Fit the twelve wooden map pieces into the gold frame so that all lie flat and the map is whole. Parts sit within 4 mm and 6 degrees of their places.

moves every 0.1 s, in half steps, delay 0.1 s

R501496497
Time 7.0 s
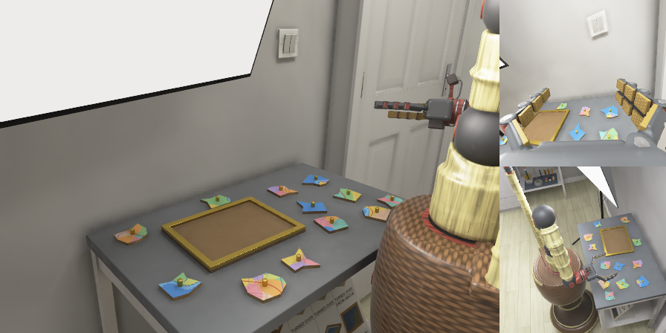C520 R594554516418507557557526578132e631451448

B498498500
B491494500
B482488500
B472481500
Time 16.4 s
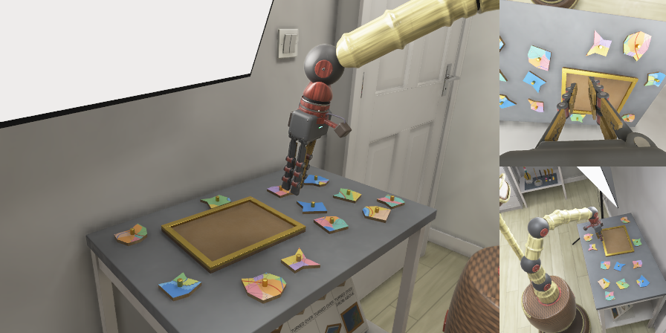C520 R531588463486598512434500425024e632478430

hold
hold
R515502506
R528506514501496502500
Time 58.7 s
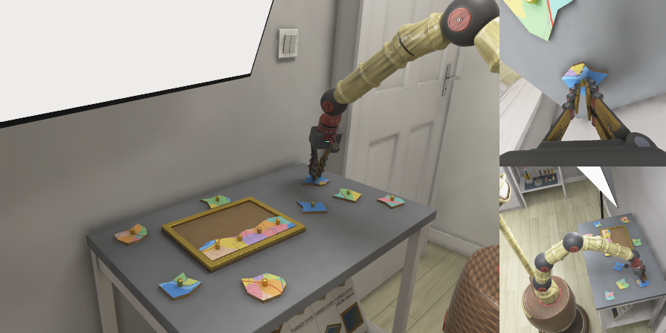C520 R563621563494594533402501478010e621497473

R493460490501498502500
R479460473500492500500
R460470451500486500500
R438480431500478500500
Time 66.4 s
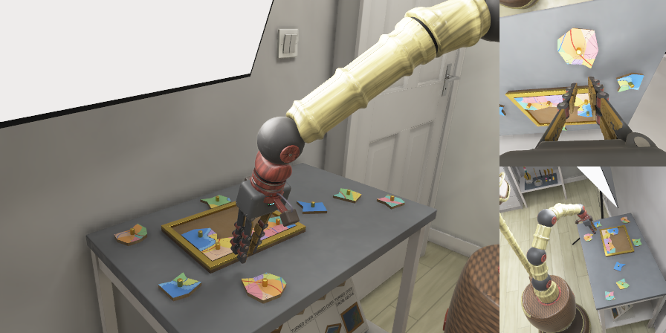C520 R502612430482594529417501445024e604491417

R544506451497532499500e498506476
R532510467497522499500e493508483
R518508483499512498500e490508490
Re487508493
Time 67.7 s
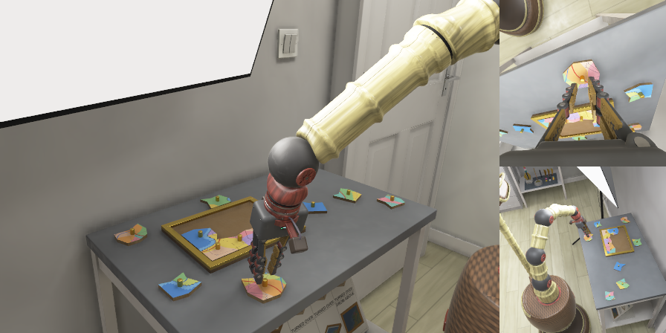C520 R510617420488594531407500463024e604492412

R503508501
R503502501
hold
hold
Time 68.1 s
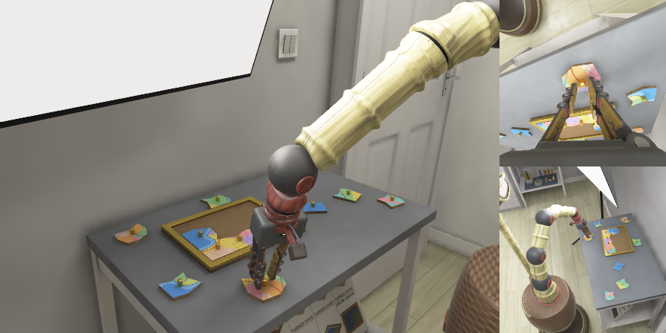C520 R510620421488594531407500463024e602494412

R503496501500500500483
hold
hold
hold
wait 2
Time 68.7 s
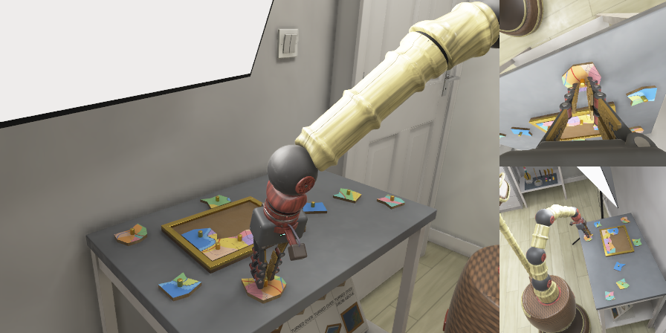C520 R510620421488594531407501463013e602494412

hold
hold
hold
hold
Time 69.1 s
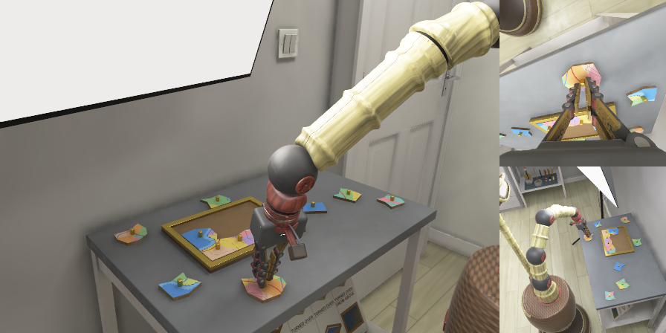C520 R510620421488594531407501463010e602494412

R503494501
R503482501
R503466501
R499456507500494500500
R495454521500482500500
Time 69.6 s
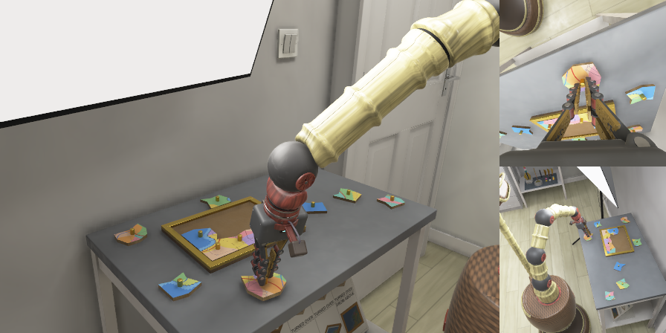C520 R510618421488594531407501463010e604493412

R486464549500460500500
R477472574500440500500
R471484593500428500500
R470488596501424502500
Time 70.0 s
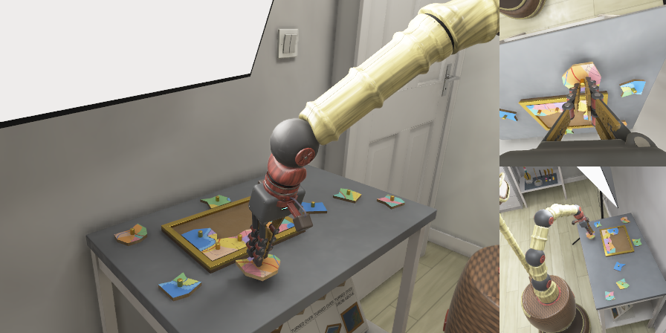C520 R506611431480594526423501436010e609488420

R472494590501426502500
R472494583501430502500
R473494581501432502500
R473496581501434502500
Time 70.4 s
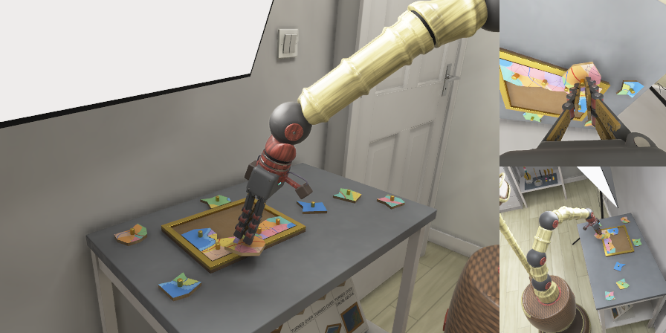C520 R501610447471595514457500410010e609488427

R471496581501434502500
R471498584503430501500
R471498584503430501500
R475502575501436502500
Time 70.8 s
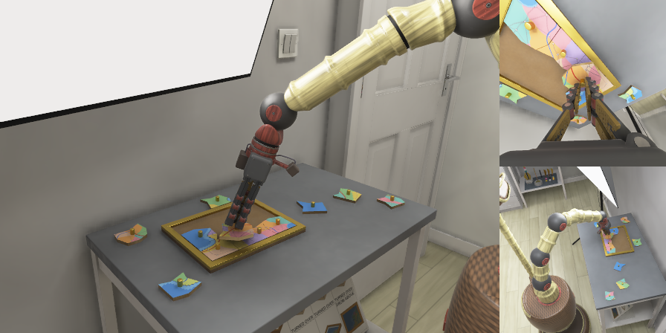C520 R494610463467595499502500400010e604492438

R481506561501450502500
R490514535503470501500
R499514514503486501500
R503510501
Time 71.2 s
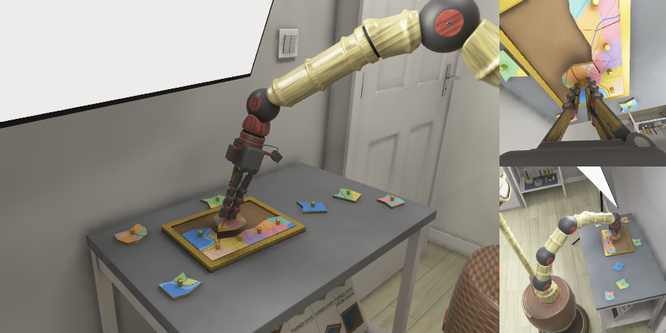C520 R489612475470594488536499407010e597498448

hold
hold
hold
R502500499
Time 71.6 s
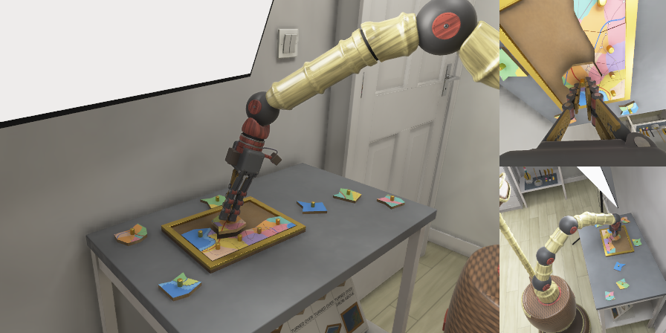C520 R489614476470594488538500408010e596499449

R502504499
R502508499498500501500
R502508499
R502506499
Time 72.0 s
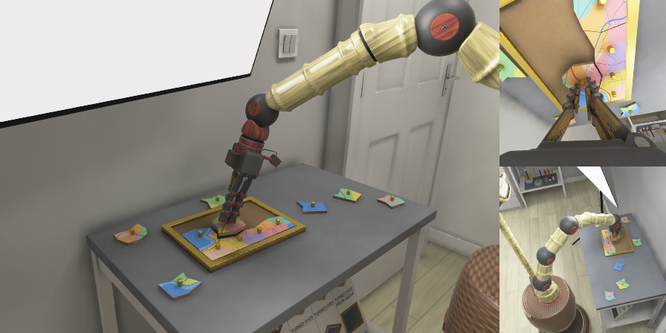C520 R489615475470594488538500408010e596500449

R503506496
R502506495
R501506493
R499502494
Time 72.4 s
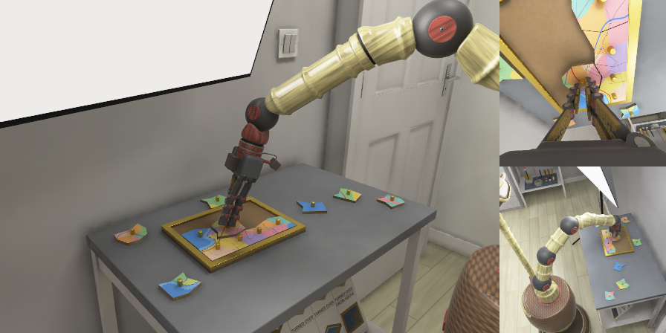C520 R489617475469594487538500408010e595501449

R500500496
hold
hold
R503498501500500500514
hold
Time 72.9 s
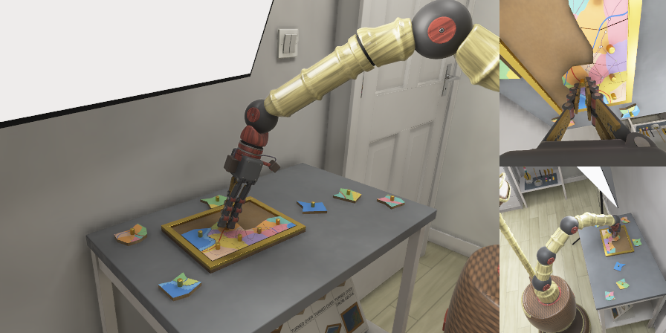C520 R489618474469594487538500408010e594501449

hold
hold
hold
hold
hold
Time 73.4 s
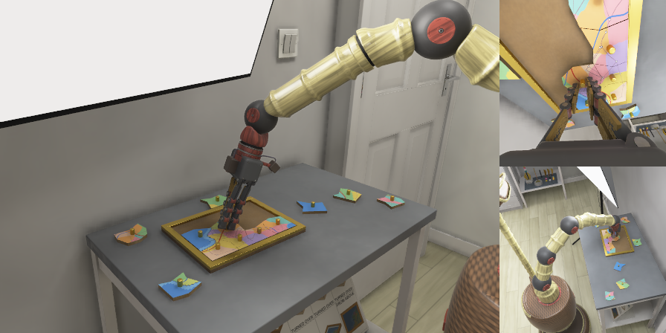C520 R488619474470594487538500408021e594501449

hold
R504494500
R503480501
R504460500
R509450495498504501500
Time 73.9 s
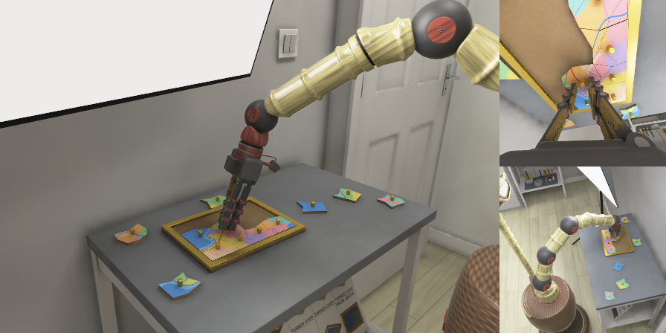C520 R489618474470594487538500408024e595501448

R518456488499512503500
R526472477498532505500
R529482466499554510500
R506490465498564513500
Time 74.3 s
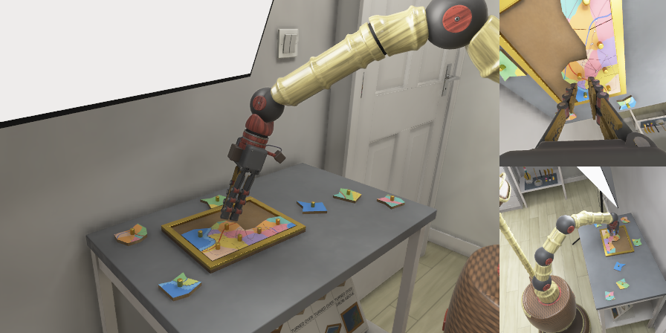C520 R491610472466594490529500404024e601495445

R474494473500566513500
R433500486500562513500
R406500494502558512500
R389498501503554510500
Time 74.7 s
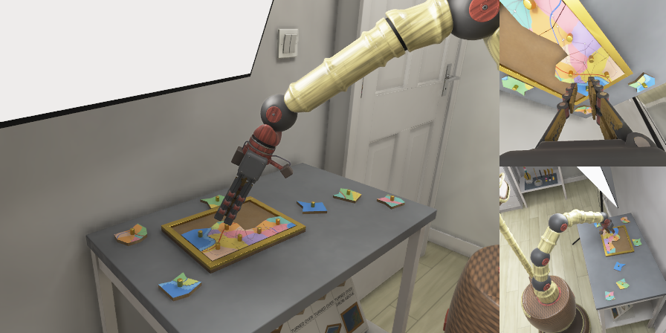C520 R487609466457590507485501401024e602492438

R383496507503548510500
R383498511503542510500
R383498516505536509500
R386500516504532507500
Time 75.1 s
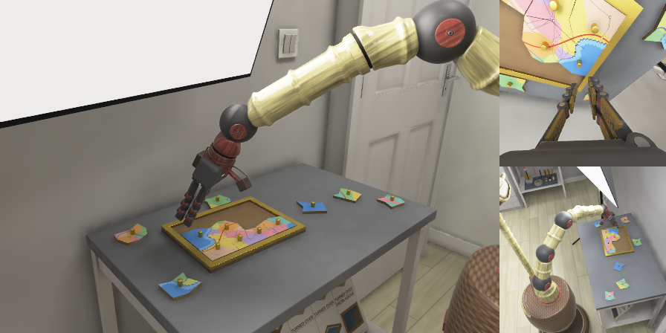C520 R463610467457587523453501412024e587504434

R389502517506528506500
R398506517505524504500
R411508516505520504500
R431510515503516505500
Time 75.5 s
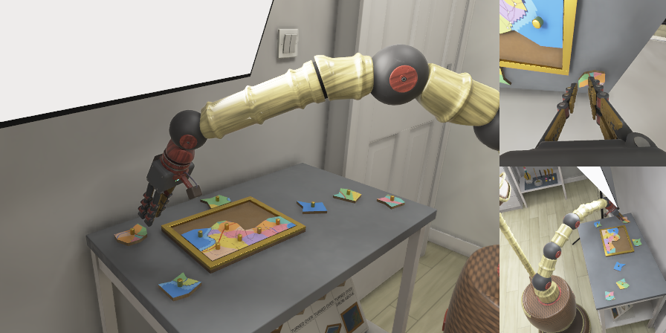C520 R440611470461585534437502423024e569523433

R458510511503510505500
R481508506502506504500
hold
R503498501
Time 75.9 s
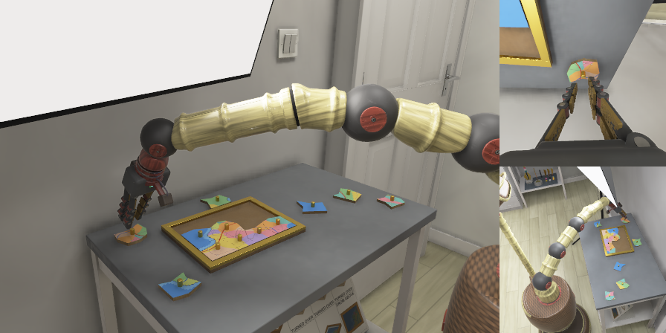C520 R429614472462584539430502428024e560539433

hold
hold
R503506501
R503516501
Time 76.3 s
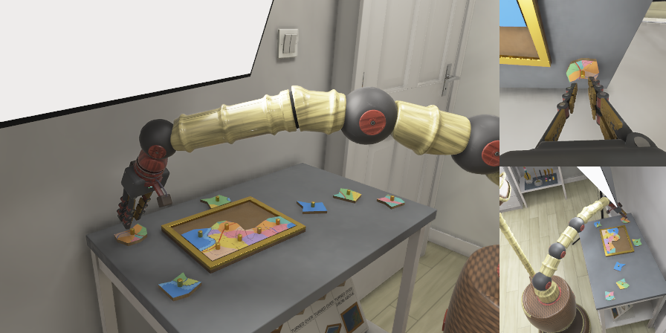C520 R429614472462584539430501429024e559540433

R503524501498500501500
R503522501
R504516500
R504508500
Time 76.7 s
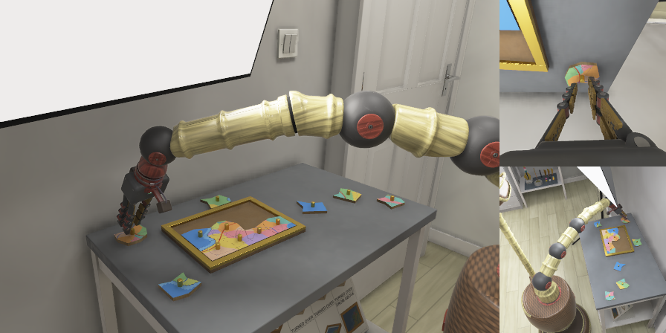C520 R429618472462584538430501429024e559542433

R504500500
hold
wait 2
R504496500500500500483
hold
